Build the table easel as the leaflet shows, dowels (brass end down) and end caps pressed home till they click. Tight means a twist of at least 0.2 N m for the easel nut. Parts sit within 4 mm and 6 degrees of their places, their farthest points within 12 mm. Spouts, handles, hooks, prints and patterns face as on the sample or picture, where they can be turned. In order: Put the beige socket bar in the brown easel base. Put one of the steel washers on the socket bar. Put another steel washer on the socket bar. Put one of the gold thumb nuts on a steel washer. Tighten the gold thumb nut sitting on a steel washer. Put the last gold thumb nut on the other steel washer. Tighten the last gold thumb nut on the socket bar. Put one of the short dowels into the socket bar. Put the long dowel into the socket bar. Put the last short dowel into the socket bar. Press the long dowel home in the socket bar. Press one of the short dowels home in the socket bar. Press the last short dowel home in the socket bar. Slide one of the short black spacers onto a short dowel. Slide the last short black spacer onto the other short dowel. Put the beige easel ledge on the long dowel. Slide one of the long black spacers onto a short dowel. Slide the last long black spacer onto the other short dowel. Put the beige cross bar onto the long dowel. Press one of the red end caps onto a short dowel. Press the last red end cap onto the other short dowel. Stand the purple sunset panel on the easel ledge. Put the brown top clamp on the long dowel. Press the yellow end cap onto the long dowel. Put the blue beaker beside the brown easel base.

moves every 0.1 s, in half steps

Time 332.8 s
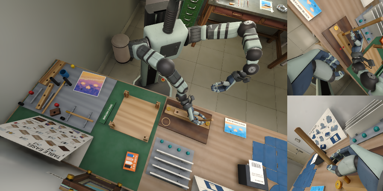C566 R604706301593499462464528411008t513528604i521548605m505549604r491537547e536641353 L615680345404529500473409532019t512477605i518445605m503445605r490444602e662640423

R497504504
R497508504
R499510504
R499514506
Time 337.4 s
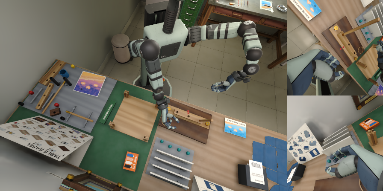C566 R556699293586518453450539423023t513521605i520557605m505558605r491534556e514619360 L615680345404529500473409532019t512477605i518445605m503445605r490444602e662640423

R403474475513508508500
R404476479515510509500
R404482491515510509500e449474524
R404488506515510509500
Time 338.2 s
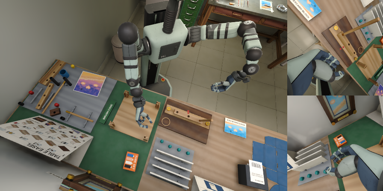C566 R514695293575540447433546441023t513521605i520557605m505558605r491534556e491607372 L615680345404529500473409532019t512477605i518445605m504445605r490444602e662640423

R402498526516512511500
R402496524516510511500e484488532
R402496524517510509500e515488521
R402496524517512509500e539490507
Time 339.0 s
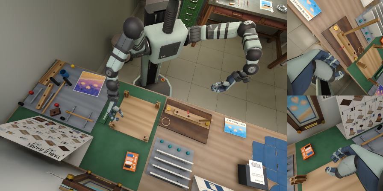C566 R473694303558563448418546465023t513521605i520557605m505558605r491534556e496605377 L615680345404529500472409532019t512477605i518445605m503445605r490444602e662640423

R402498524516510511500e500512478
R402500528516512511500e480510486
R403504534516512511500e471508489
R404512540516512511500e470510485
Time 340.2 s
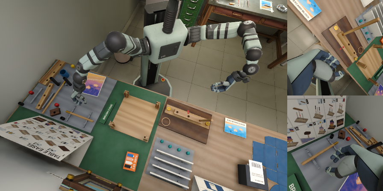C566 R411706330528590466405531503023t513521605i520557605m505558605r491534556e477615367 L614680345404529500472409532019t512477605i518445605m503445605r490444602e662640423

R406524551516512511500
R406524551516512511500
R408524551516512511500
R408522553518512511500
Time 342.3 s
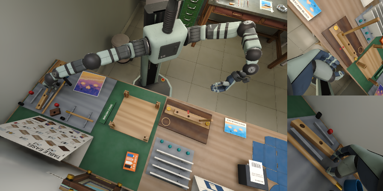C566 R348724363500600500406500535023t513521605i520557605m505558605r491534556e439653369 L614680345404529500472409532019t512477605i518445605m503445605r490444602e662640423

R511542496
R509540497
R506532499498498500500
R504520501
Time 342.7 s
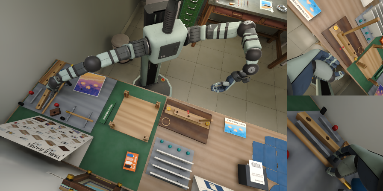C566 R350733362500600500406500535023t513521605i520557605m505558605r491534556e439657368 L614680345404529500472409532019t512477605i518445605m503445605r490444602e662640423

R502510502
R502502502
hold
R502498502
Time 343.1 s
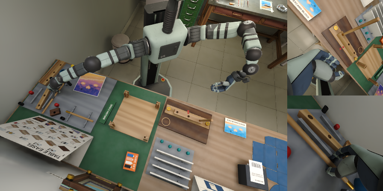C566 R350734362500600499406500534023t513521605i520557605m505558605r491534556e439657368 L614680345404529500472409532019t512477605i518445605m503445605r490444602e662640423

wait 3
R502500502
R502502502
R502502502
R502502502
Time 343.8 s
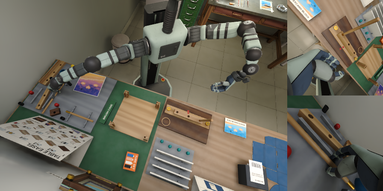C566 R350735362500600499406500534023t513521605i520557605m505558605r491534556e439658368 L614680345404529500472409532019t512477605i518445605m503445605r490444602e662640423

R502504502
R501504504
R502498502
R500498502t499499500
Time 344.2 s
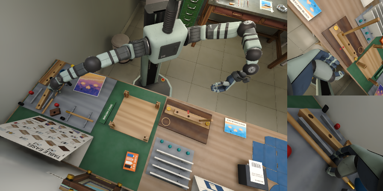C566 R350735362500600499406500534023t513521605i520557605m505558605r491534556e439658368 L614680345404529500472409532019t512477605i518445605m503445605r490444602e662640423

hold
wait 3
Rt500503500i500499500m500497500
Rt500506500i500496500m500495500
Rm500495500
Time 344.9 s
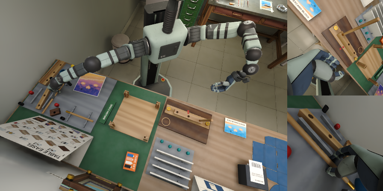C566 R350735362500600499406500534021t513522605i520556605m505555605r491534556e439658368 L614680345404529500472409532019t512477605i518445605m504445605r490444602e662640423

Rt500505500i500496500m500495500
Rt500505500i500496500m500495500
Rt500505500i500496500m500495500
Rt500502499i500496500m500499499
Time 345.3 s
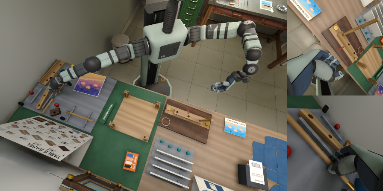C566 R350735362500600499406500534012t513527605i520551605m505550606r491534556e439658368 L614680345404529500472409532019t512477605i518445605m503445605r490444602e662640423

Rt500501499i500495500m500500499
Rt500506498i500499499m500497498
Rt501511497i499498499m500494498r500500498
Rt501516496i499496498m500492498
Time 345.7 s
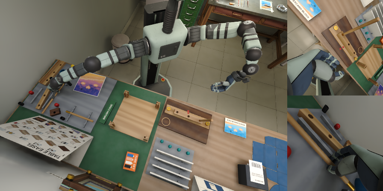C566 R350735362500600499406500534010t513527605i520550605m505550605r491534555e439658369 L614680345404529500472409532019t512477605i518445605m503445605r490444602e662640423

Rt501516495i499495498r500500497
R502496502i499494498m500493497
R502494502t501514495m499492496r500500498
R502486502r500500498
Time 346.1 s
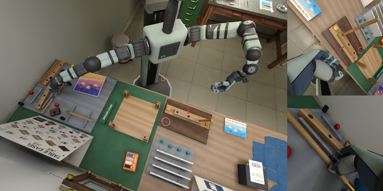C566 R350735362500600499406500534009t513529605i520551605m506550606r491534553e439658368 L614680345404529500472409532019t512477605i518445605m503445605r490444602e662640423

R502472502500502502500r500500498
R502464502
R502468502500500500500m500493497r500500498
R502476502
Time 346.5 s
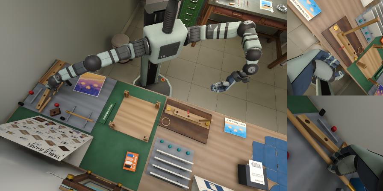C566 R350729362499600499406500535009t513529605i520551605m505549605r491534550e440654368 L614680345404529500472409532019t512477605i518445605m503445605r490444602e662640423

R499488504
R500494502r500501498
hold
hold
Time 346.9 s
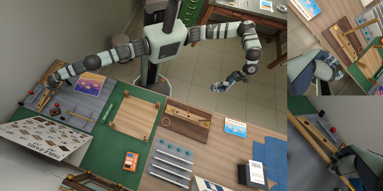C566 R350728362500600500406500535009t513529605i520551605m505550605r491534548e440653368 L614680345404529500472409532019t512477605i518445605m504445605r490444602e662640423

R502490498
R503480492498500500500r500501499
R503466484496498499500
R504452478
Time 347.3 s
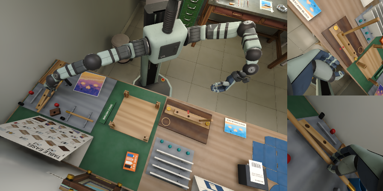C566 R350724360500600498406500534009t513529605i520551605m505550605r491535547e441651368 L614680345404529500472409532019t512477605i518445605m503445605r490444602e662640423

R504444474496498497500
R505440472496498497500
R505438470494496497500
R511440470494496497500
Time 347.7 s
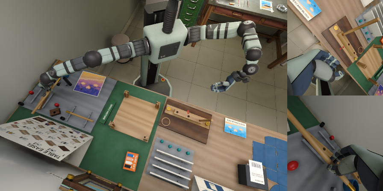C566 R351712353502600496405503532009t513529605i520551605m505550605r491536547e442646369 L614680345404529500472409532019t512477605i518445605m503445605r490444602e662640423

R529448471492494497500
R550456472491492494500t500513496m500492497r500501500
R570464474487492492500
R582470474485490491500
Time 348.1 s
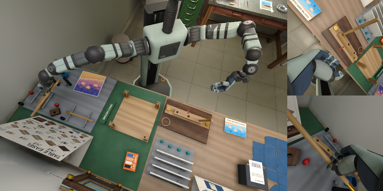C566 R360703347506599489404509527009t513528605i520551605m505549606r491536547e449635368 L614680345404529500472409532019t512477605i518445605m503445605r490444602e662640423

R586474474483490491500
R588474473483490491500
R590472473483488491500e559448500
R592472471483488491500e560452504
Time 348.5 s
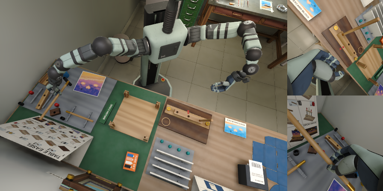C566 R379698340513597478403517518009t513528605i520550605m505549606r491537547e462622368 L614680345404529500472409532019t512477605i518445605m503445605r490444602e662640423

R594472472484488489500
R592472471484488489500
R592472471483488491500
R592472471483488491500
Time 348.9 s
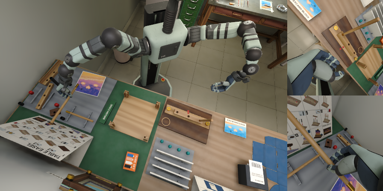C566 R399692333522592468403525507009t513528605i520550605m505549606r491537547e474613371 L614680345404529500472409532019t512477605i518445605m503445605r490444602e662640423

R592472471484488489500
R593472469484488489500e557478508
R591474469483490491500e559482502
R591474469483490491500e555482510
